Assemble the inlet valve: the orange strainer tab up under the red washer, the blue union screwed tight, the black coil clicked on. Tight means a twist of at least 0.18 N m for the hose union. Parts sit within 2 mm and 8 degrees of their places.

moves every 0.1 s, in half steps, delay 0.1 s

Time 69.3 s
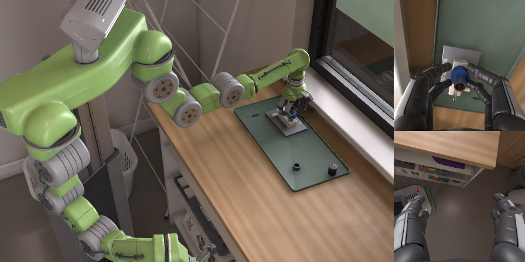C542 R496813438541590514558486420126t518426647i518574647m482574647r482426647e419797469 L580829636500600501417500445028t518522646i518478647m482478647r482522646e513766597

L496498500500382498500
L496498500500382500500
L496496500500384500500
L498496498500384498500
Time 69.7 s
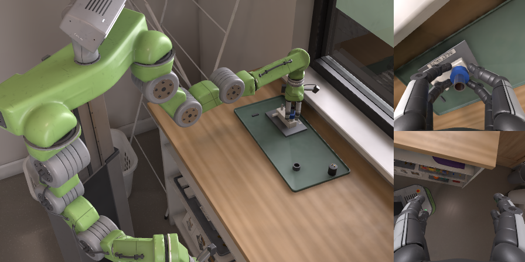C542 R496813438541590514558486420126t518426647i518574647m482574647r482426647e419797469 L579829636500600500496500400028t518522646i518478647m482478647r482522646e513762597

L498498500500382498500
L496498500500390500500
L496496500500430500500
L496498498500472500500
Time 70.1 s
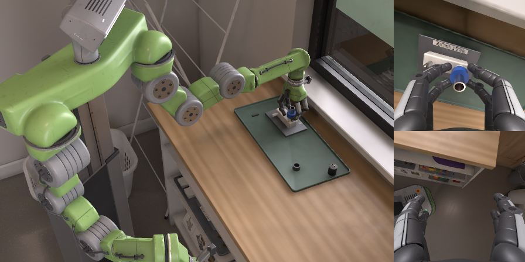C542 R496813438541590514558486420126t518426647i518574647m482574647r482426647e419797469 L579828636500600500570500429028t518522646i518478647m482478647r482522646e513757597

hold
hold
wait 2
Lt500495500i500505500m500505500r500495500
hold
